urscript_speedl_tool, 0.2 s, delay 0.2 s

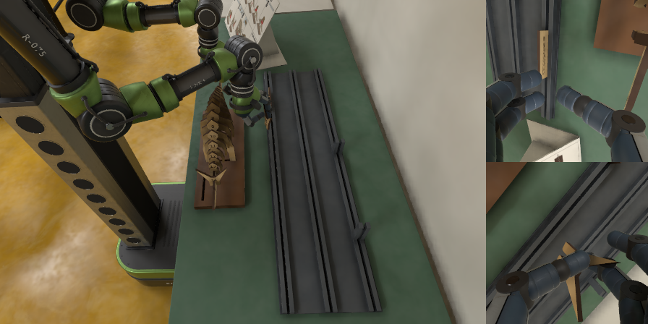R 9 672 656, 34 90 27, 55 -42 72, 5, tips 0 11 134, 12 46 147, -12 21 150. L -75 670 859, 50 87 0, -87 50 0, 13, tips 0 -1 140, 12 -32 147, -12 -29 147. Base. Camera 810, -5 80 59, 100 7 0

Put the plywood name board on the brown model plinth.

speedl(in_tool([0.045, -0.182, -0.202, -0.13, 0.43, -0.88]), a=5) # right
rq_move(255) # right
set_thumb([0.000, 0.000, 0.000]) # right
set_index([0.000, 0.000, 0.000]) # right
set_middle([0.000, 0.000, 0.000]) # right
speedl(in_tool([-0.005, -0.051, 0.085, 0.00, 0.00, 0.00]), a=5) # left
rq_move(229) # left
set_thumb([0.000, 0.000, 0.000]) # left
set_index([0.000, 0.000, 0.000]) # left
set_middle([0.000, 0.000, 0.000]) # left
set_base([0.000, 0.000, 0.00])
